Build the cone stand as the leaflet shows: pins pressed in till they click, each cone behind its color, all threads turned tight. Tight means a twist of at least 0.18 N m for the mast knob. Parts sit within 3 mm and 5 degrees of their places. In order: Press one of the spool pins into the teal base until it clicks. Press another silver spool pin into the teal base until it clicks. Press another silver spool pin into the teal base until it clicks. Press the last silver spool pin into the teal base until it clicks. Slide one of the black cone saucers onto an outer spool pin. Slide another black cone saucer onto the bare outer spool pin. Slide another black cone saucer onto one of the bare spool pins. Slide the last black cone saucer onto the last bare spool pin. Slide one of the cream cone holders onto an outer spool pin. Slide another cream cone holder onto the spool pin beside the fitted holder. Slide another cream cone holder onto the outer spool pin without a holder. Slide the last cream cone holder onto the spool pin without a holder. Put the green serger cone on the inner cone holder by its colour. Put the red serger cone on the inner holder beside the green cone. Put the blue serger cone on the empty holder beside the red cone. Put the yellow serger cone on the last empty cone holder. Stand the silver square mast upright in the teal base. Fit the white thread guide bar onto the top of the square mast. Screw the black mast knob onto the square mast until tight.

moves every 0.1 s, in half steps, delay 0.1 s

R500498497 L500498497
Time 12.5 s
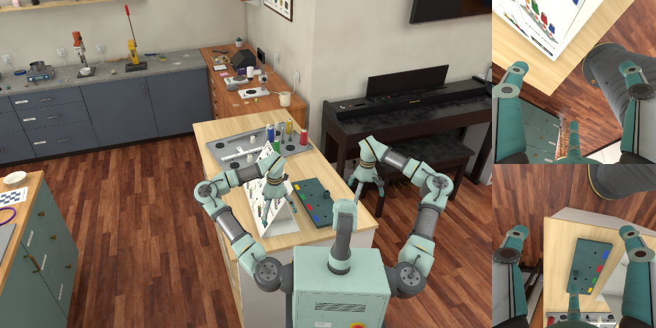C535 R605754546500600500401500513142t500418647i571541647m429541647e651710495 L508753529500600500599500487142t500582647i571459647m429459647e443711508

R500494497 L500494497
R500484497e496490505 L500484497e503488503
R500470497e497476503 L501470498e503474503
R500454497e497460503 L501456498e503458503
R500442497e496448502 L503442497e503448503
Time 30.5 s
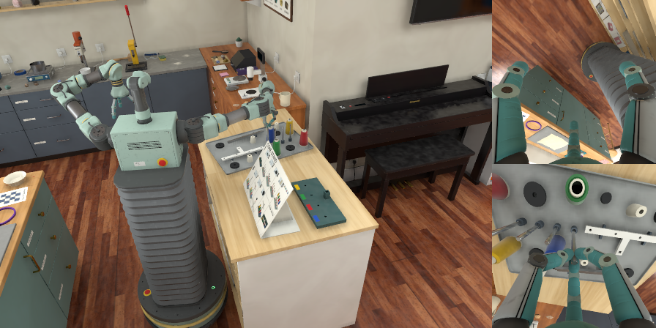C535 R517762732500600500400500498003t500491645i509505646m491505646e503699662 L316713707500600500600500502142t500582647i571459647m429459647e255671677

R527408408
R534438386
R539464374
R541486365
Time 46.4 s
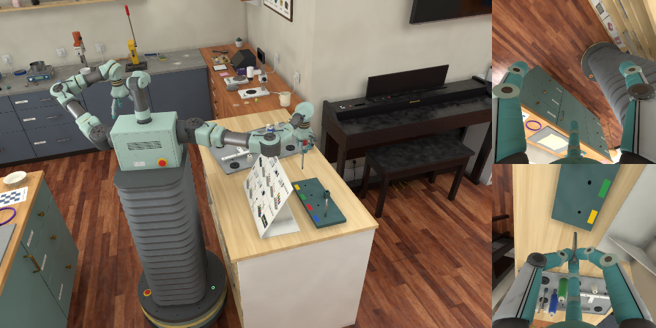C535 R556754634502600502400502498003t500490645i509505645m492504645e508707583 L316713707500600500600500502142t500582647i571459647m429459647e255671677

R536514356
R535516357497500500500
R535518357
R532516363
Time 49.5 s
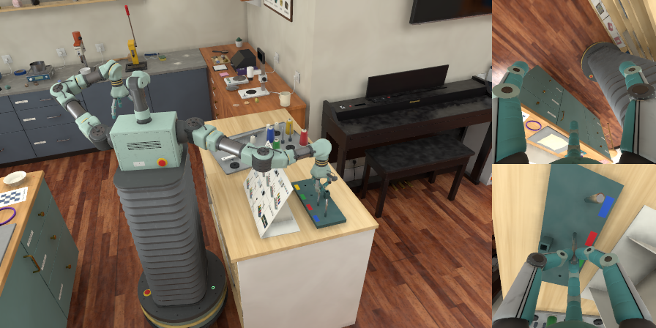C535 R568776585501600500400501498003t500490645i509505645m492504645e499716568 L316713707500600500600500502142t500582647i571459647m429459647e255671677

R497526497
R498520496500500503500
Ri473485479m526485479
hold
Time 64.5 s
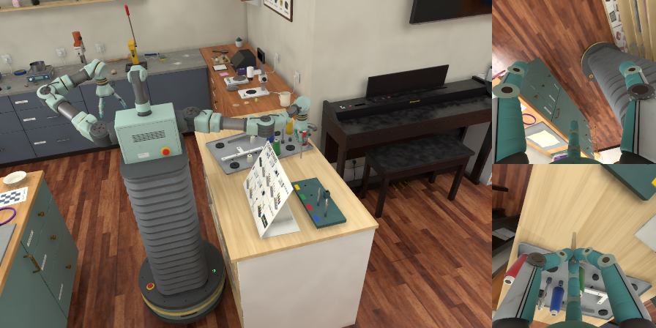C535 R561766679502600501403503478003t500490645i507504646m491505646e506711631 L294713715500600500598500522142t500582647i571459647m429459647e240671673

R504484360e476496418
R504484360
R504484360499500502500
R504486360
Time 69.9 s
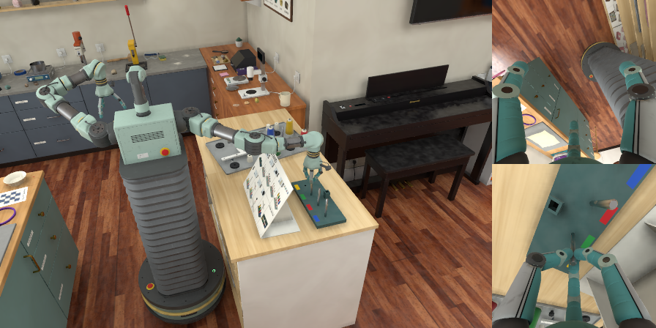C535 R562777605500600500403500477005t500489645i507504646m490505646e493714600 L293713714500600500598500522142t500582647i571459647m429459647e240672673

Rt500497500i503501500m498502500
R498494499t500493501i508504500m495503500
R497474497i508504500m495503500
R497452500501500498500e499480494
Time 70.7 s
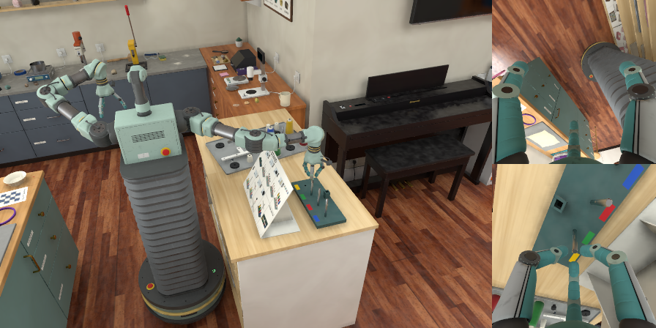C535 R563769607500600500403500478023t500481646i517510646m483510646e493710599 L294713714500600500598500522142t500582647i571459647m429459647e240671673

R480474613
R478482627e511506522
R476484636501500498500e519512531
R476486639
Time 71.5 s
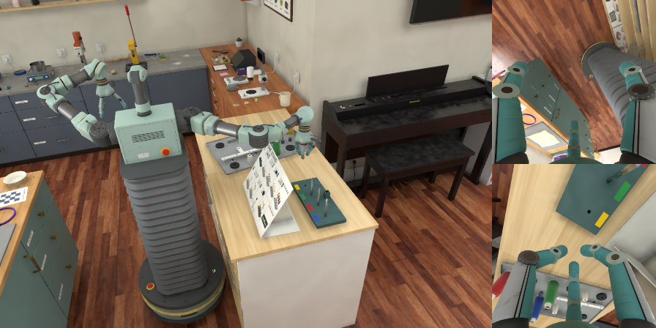C535 R557762646501600500403501478024t500480646i517510647m483510646e498709607 L294713714500600500598500522142t500582647i571459647m429459647e240671673

R476488639
R475488640501500498500
R475488640501500498500
R476486639e525502596
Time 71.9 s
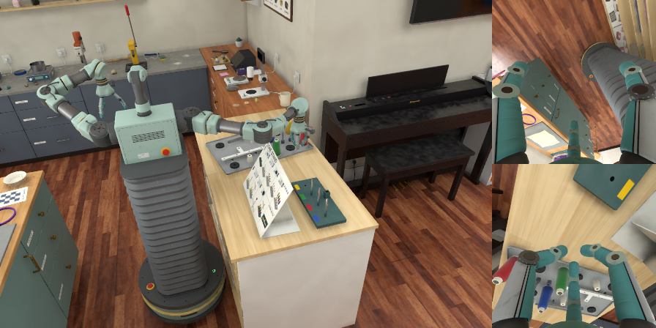C535 R553761671501600501403501478024t500480646i517510647m483510646e504710622 L294713715500600500598500522142t500582647i571459647m429459647e240672673

R476486639
R476486639
R476486639501500498500
R474488639
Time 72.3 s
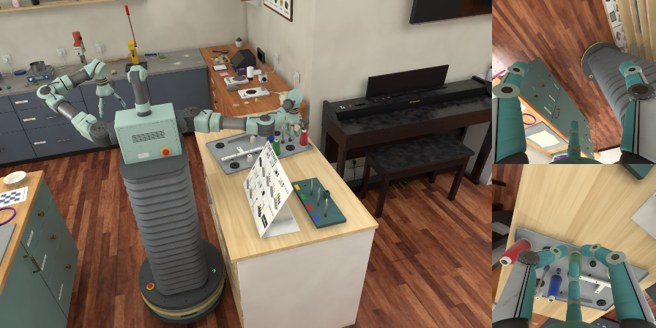C535 R550759691502600501403502478024t500480646i517510647m483510646e507709635 L294713714500600500598500522142t500582647i571459647m429459647e240671673

R474488639e502490621
R476488639504500498500e498488625
R476486639e490484632
R478486637
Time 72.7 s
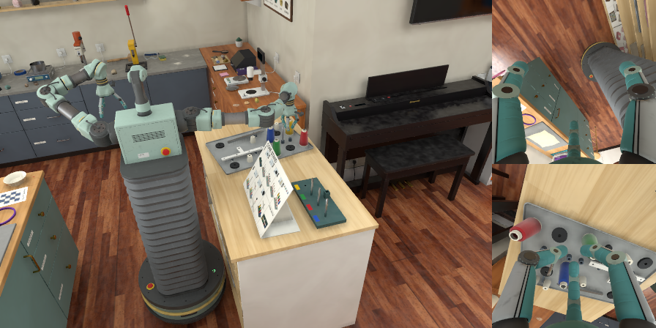C535 R546758717502600502403502478024t500480646i517510647m483510646e508707658 L294713715500600500598500522142t500582647i571459647m429459647e240671673

R477488629
R479494617
R482514591
R486534564
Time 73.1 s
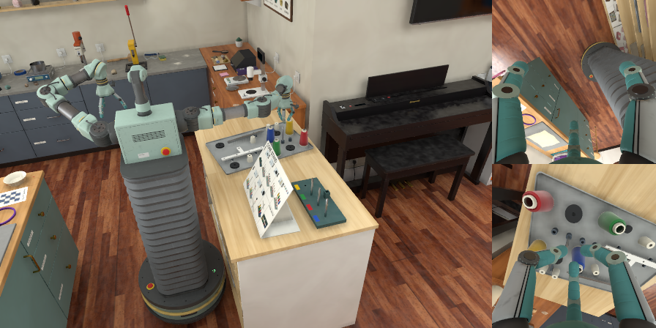C535 R544757735502600502403503478024t500480646i517510647m483510646e505703674 L294713715500600500598500522142t500582647i571459647m429459647e240671673

R492548535501500498500
R496550515
R497534503
R498518499
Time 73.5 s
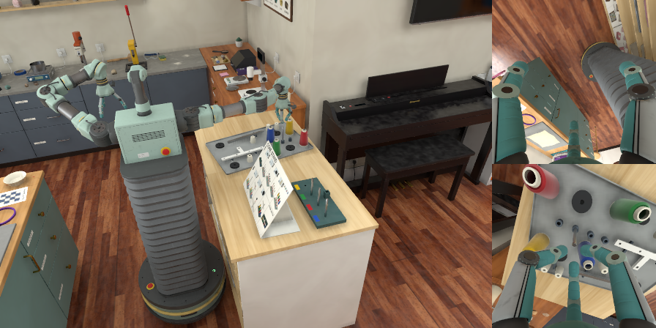C535 R542764744503600502403503478024t500480646i517510647m483510646e502703683 L294713715500600500598500522142t500582647i571459647m429459647e240671673

hold
hold
hold
hold
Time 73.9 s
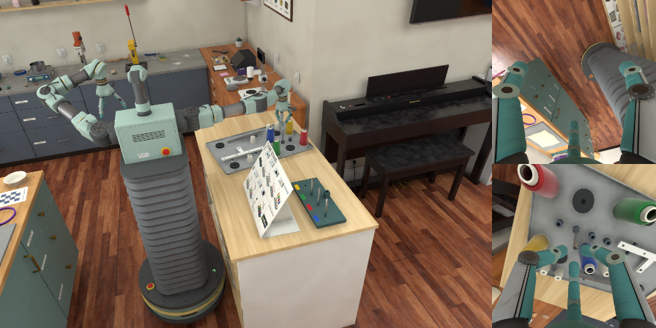C535 R542767744503600503403503478024t500480646i517510647m483510646e502704683 L294713714500600500598500522142t500582647i571459647m429459647e240671673

hold
hold
R497494495
hold
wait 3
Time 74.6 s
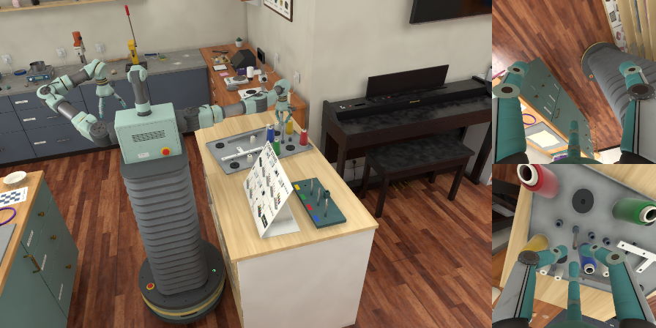C535 R542766744503600503403503478024t500480646i517510647m483510646e502704683 L294713714500600500598500522142t500582647i571459647m429459647e240671673

R498508496499500502500
R498522496496500505500
R498536499
R498544499496500505500t500503501i496498500m503499501
R498542499t500504501i495497500m503498501
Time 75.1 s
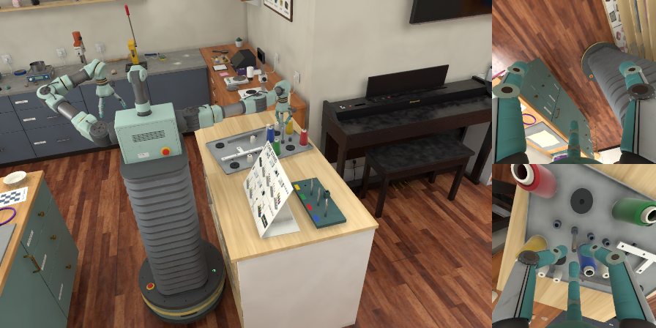C535 R542770744501600501403501478024t500480646i517510647m483510646e501704685 L294713714500600500598500522142t500582647i571459647m429459647e240671673

R498536496t500505500i495497500m504498500
R498522496t500506500i495497500m505497500
Rt500506500i495497500m505497500
Rt500505500i495497500m505497500
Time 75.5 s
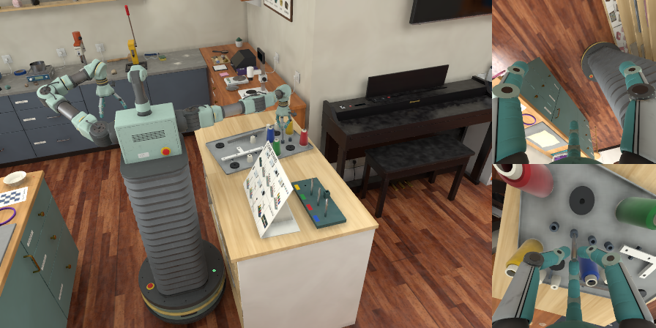C535 R542776744500600500403500478013t500486647i512507647m487508647e499706688 L294713715500600500598500522142t500582647i571459647m429459647e240671673

Rt500506499i494497499m505497499
Rt500506497i492496496m508496496
Rt500514492i481489487m519489487
Rt500522485i472484476m528484477
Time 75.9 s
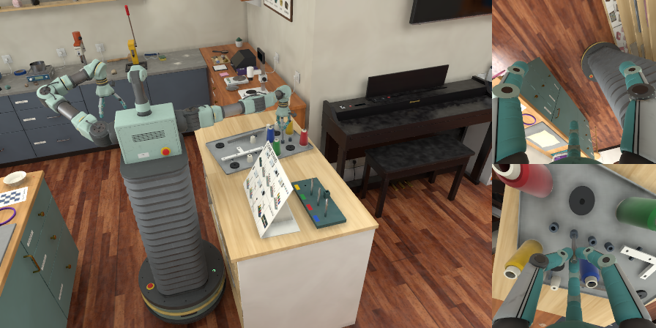C535 R542777744500600500403500478006t500490647i509506648m490506648e499707688 L294713714500600500598500522142t500582647i571459647m429459647e240671673

Rt500523484i471483474m529483475
R498484496t500522485i472484475
R497462495i472484476
R496442492
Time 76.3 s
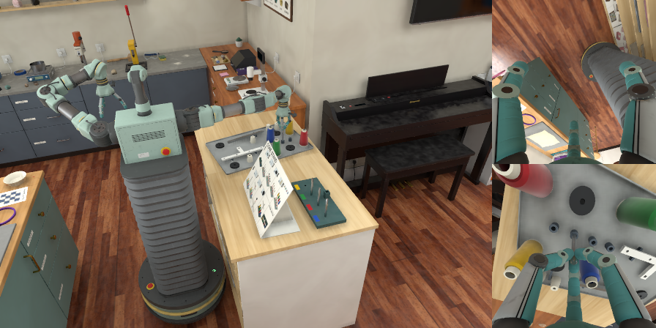C535 R542777744500600500403500478003t500491646i508505646m491505646e499707688 L294713715500600500598500522142t500582647i571459647m429459647e240671673

R497432487
R500440469
R504458441
R510474410
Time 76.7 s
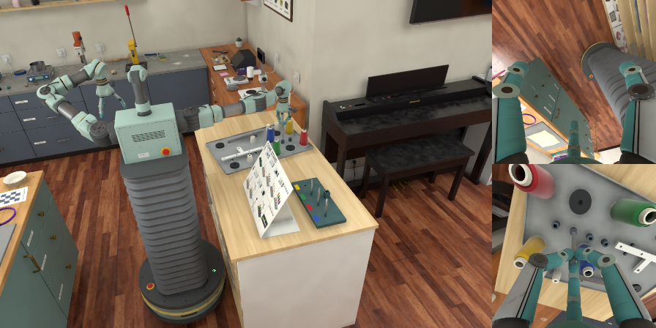C535 R542768742500600500403500478003t500491646i508505646m491505646e501704685 L294713714500600500598500522142t500582647i571459647m429459647e240671672

R515484381
R518488362e528520368
R518488352
R517490351500500500500
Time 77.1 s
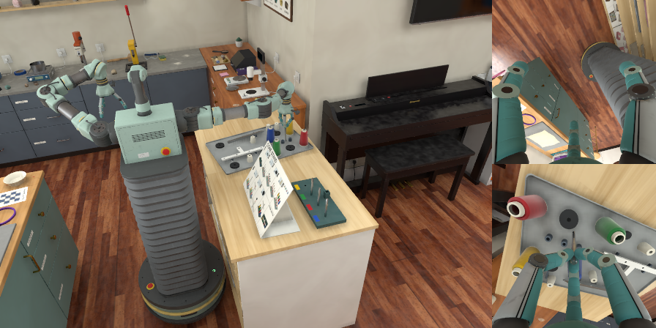C535 R545765726500600500403500478003t500491646i508505646m491505646e507705666 L294713714500600500598500522142t500582647i571459647m429459647e240671673

R517490351
R520490350e498508379
R520490350e490504380
R521490349e485502386
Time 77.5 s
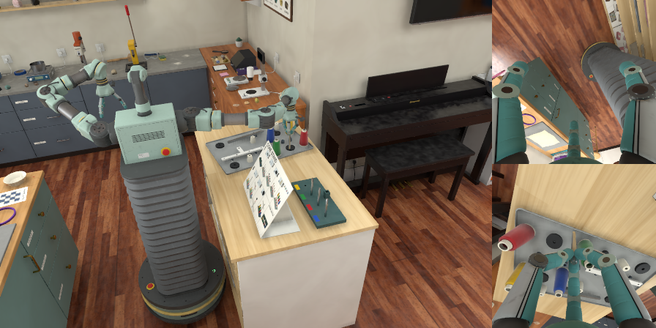C535 R548764703500600500403500478003t500491646i508505646m491505646e508707644 L294713714500600500598500522142t500582647i571459647m429459647e240672673

R519490348e481496391
R519490348e474494393
R518490349e472492402
R520490350e468488406
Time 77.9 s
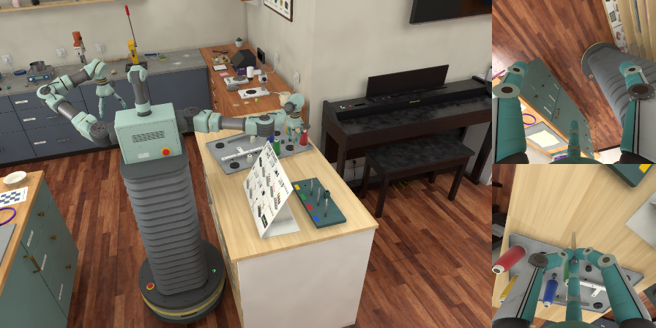C535 R551763679500600500403500478003t500491646i508505646m491505646e505707625 L294713714500600500598500522142t500582647i571459647m429459647e240672673

R520490350e468488416
R520490350e465486420
R520488350e465486430
R519492355e467488436
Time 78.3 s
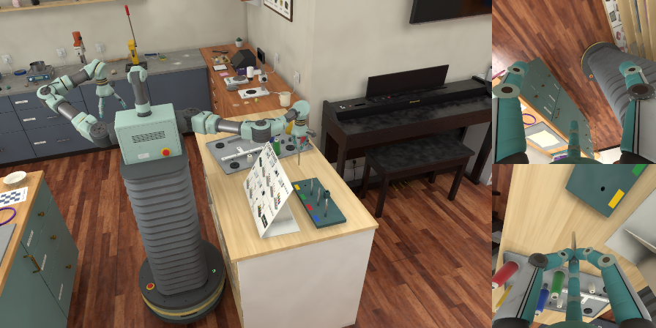C535 R555761655500600500403500478003t500491646i508505646m491505646e500706611 L294713714500600500598500522142t500582647i571459647m429459647e240672673

R516494361e472488446
R514506379e473498457
R511524408e482514472
R507542438498500499500
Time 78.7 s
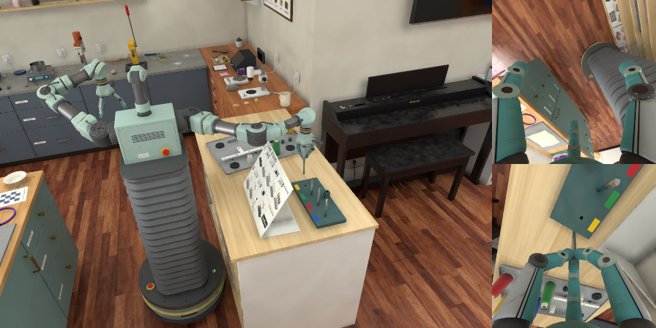C535 R558761633500600500403500478003t500491646i508505646m491505646e495704601 L294713714500600500598500522142t500582647i571459647m429459647e240671673

R502554466
R500548484
R501530493
hold
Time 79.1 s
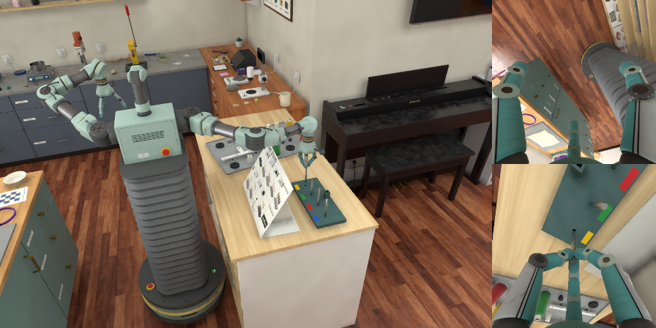C535 R559769626500600500403500478003t500491646i508505646m491505646e493709599 L294713714500600500598500522142t500582647i571459647m429459647e240671673

R498502496
hold
hold
hold
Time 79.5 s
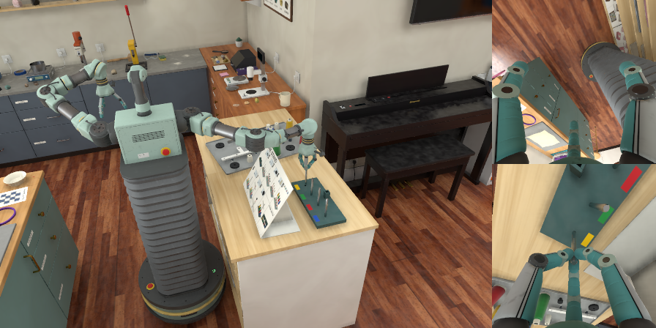C535 R559770625500600500403500478003t500491646i508505646m491505646e493710599 L294713714500600500598500522142t500582647i571459647m429459647e240671673

hold
hold
R500498500t499521487m530484476
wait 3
R494502501
R490508502
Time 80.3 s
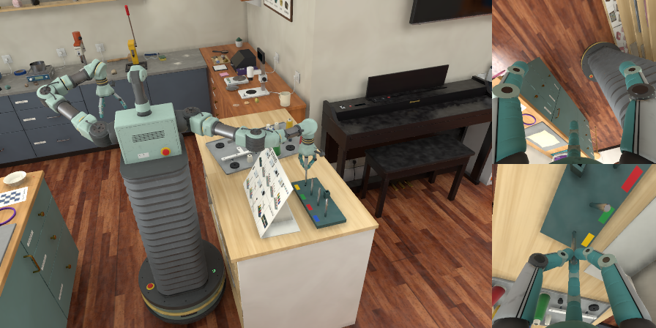C535 R559771626500600500403500478003t500491646i508504646m491505646e493710600 L294713714500600500598500522142t500582647i571459647m429459647e240671673

hold
hold
hold
hold
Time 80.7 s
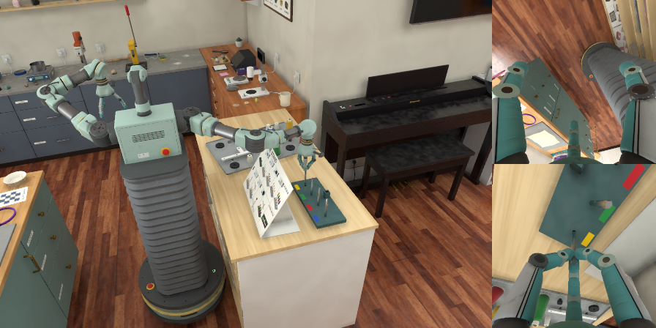C535 R558772626500600500403500478003t500491646i508504646m491505646e493711599 L294713714500600500598500522142t500582647i571459647m429459647e240671673

R500504497
R501508496
R502514494
R502516494
R501520496
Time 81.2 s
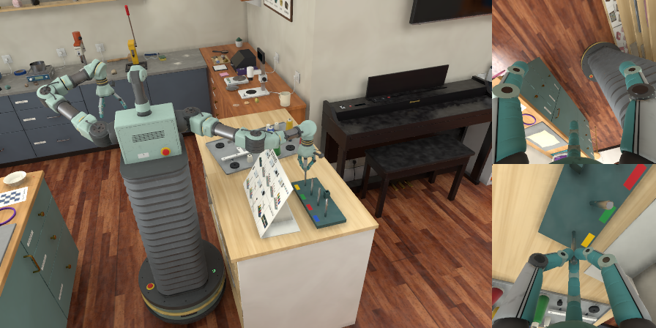C535 R558773626500600500403500478003t500491646i508504646m491505646e493712599 L294713714500600500598500522142t500582647i571459647m429459647e240671673

R500526497
R498528499
R497530497
R498528496
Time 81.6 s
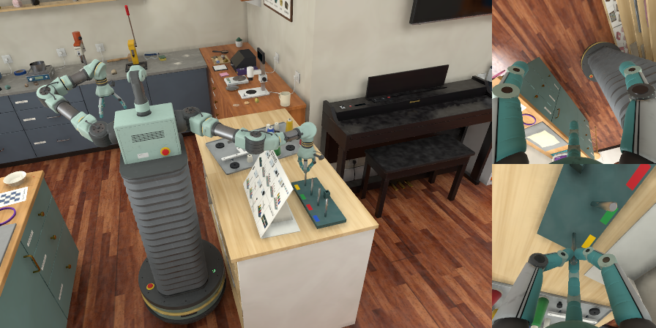C535 R558776626501600500403501478003t500491646i508504646m491505646e493714600 L293713714500600500598500522142t500582647i571459647m429459647e240671673

R500522497t500522486m528484477
hold
hold
hold
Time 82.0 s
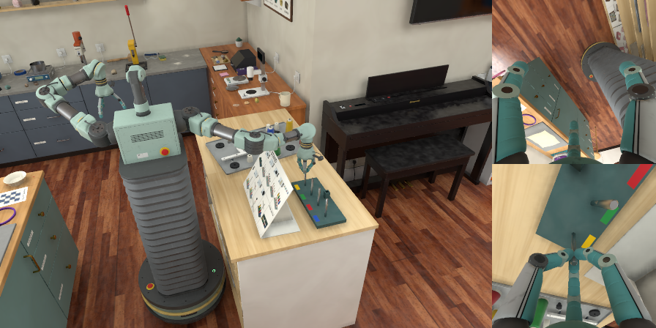C535 R558777626501600500403501478003t500491645i507505646m491506646e493714600 L293713714500600500598500522142t500582647i571459647m429459647e240671673

R505510497t500511494i485491490m516491490
R505502497t500499500i500499500m501500500
R505500497t500498500i501500500m499500500
Rt500498500i502501500m498501500
Rt500497500i502502500m497501500
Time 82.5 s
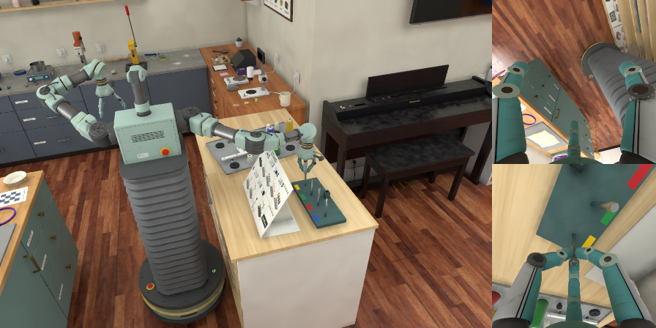C535 R558777626500600500403500478007t500489646i510505646m489507647e493714600 L294713714500600500598500522142t500582647i571459647m429459647e240671673

R498492499t500492500i507504500m494503500
R497472497i507504500m494503500
R494450501t500496500i504502500m498502500e503474497
R486438507500498500500t500491500i509505500m493505500e498468490
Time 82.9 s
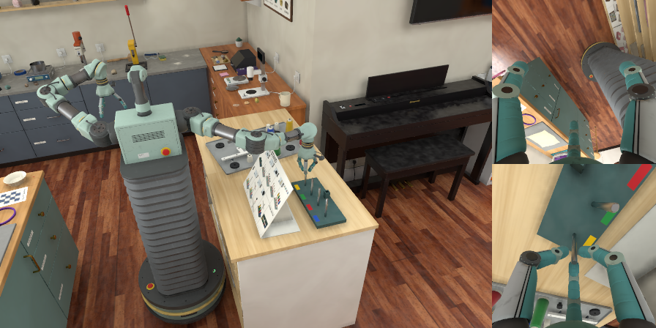C535 R559775626500600500403500478021t500482646i516509646m483509646e493713600 L294713714500600500598500522142t500582647i571459647m429459647e240671673

R475438521502496501500t500483500i515508500m486508500e495468488
R454456543502492501500t500477500i521512500m480511500e487484481
R434474562500488500500t500483500m484509500
R415494581500484500500
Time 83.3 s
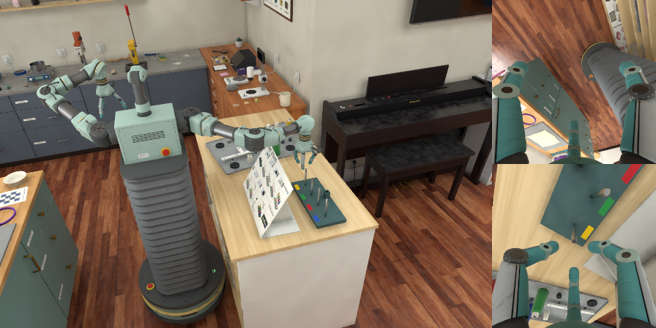C535 R554767630500600500403500475059t500461646i532519646m468518647e492708598 L294713714500600500598500522142t500582647i571459647m429459647e240671673

R402506593500482500500
R397510599502482501500
R395510603502480501500e502524504
R395512603502480501500e509528515
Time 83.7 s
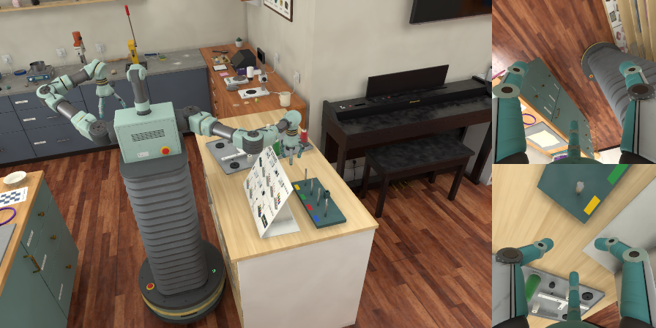C535 R540768645501600500406501466072t500456646i538522646m462522647e490710595 L294713714500600500598500522142t500582647i571459647m429459647e239671673

R395512603502480501500e515530526
R393510601502482501500e520526535
R393510601502482501500e526526547
R393512601502480501500e530526555
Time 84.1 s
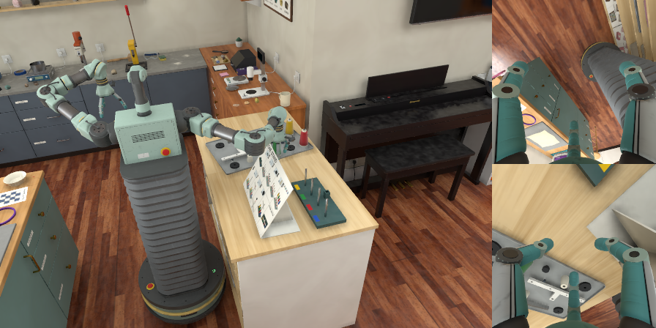C535 R523770662501600500410500456072t500456646i538522646m462522647e492714598 L294713714500600500598500522142t500582647i571459647m429459647e240671673

R395512603502480501500e533526566
R395512603502480501500e536526576
R396512601502480501500e537526590
R395512600500482500500
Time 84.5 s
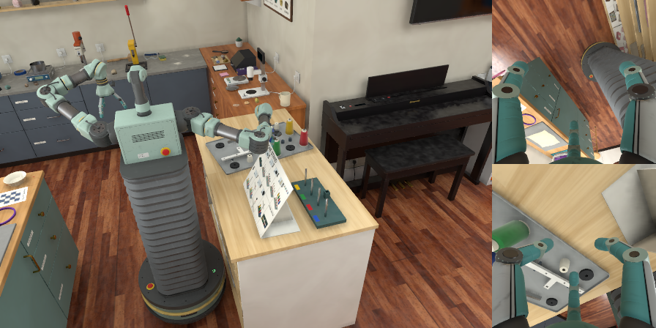C535 R506773679500600500416500446072t500456646i538522646m462522647e497718608 L294713714500600500598500522142t500582647i571459647m429459647e240671673

R396510601500482500500
R395510603502480501500
R395510603502480501500e530508634
R393510601502480501500e524502641
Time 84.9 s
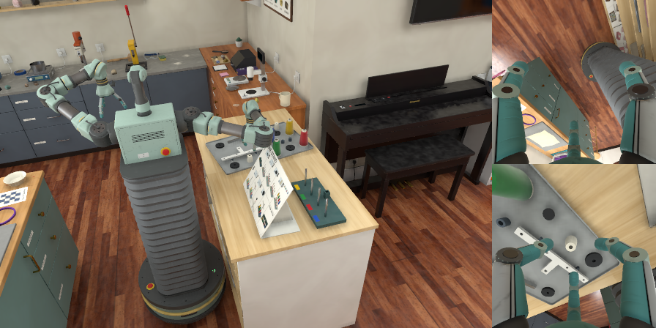C535 R490775696500600500422500438072t500456646i538522646m462522647e503720625 L294713715500600500598500522142t500582647i571459647m429459647e240671673

R396510601502482501500
R396508601502480501500e512454658
R396510601500480500500e505428667
R396510601500480500500e490414679
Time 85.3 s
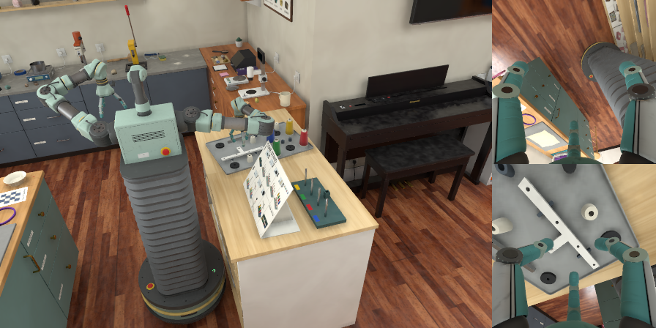C535 R474777713500600500429500430072t500456646i538522646m462522647e507719648 L294713715500600500598500522142t500582647i571459647m429459647e240671673

R393512601502482501500
R393512601502482501500
R392514600502482501500
R397514597502482501500e432462654
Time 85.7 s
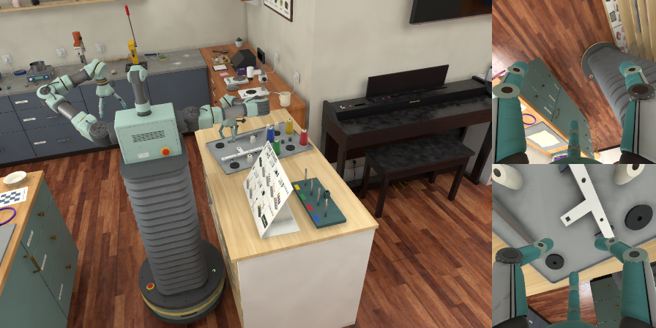C535 R457779730501600500437500423072t500456646i538522646m462522647e504706676 L294713715500600500598500522142t500582647i571459647m429459647e240671673

R405518590502484501500
R423532571502486501500
R442546551502490501500
R466556529
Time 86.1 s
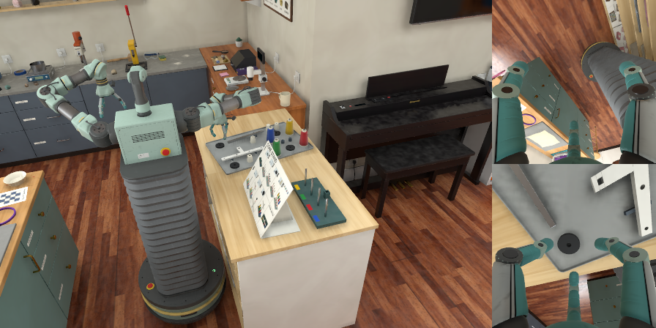C535 R443784744501600500444500417072t500456646i538522646m462522647e494701698 L293713715500600500598500522142t500582647i571459647m429459647e240672673

R483556514
R493540505502498501500
hold
hold
